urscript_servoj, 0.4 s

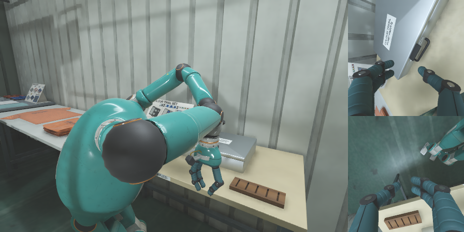R joints 108 103 -75 136 -70 87 112, 329 -298 151, 0 0 -100, -58 82 0, 22, tips 0 -20 145, 12 18 146, -12 19 146. L joints 145 28 -108 98 -67 100 -21, 424 69 190, 17 63 -75, -21 -73 -66, 50, tips 0 34 145, 12 -33 147, -12 -33 146. Torso joints 438. Base. Camera 177 -792 511, 10 96 -25, 100 -10 1
servoj([1.8813, 1.7989, -1.3087, 2.3787, -1.2232, 1.5105, 1.9556]) # right
rq_move(212) # right
set_thumb([0.000, -0.020, 0.145]) # right
set_index([0.012, 0.018, 0.146]) # right
set_middle([-0.012, 0.019, 0.146]) # right
servoj([2.5378, 0.4855, -1.8808, 1.7100, -1.1694, 1.7370, -0.3667]) # left
rq_move(154) # left
set_thumb([0.000, 0.034, 0.145]) # left
set_index([0.012, -0.033, 0.147]) # left
set_middle([-0.012, -0.033, 0.146]) # left
set_torso([0.438])
set_base([0.000, 0.000, 0.0000])

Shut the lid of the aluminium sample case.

rq_move(211) # right
servoj([2.5362, 0.4846, -1.8824, 1.7081, -1.1710, 1.7390, -0.3681]) # left
set_base([0.000, 0.000, -0.0002])
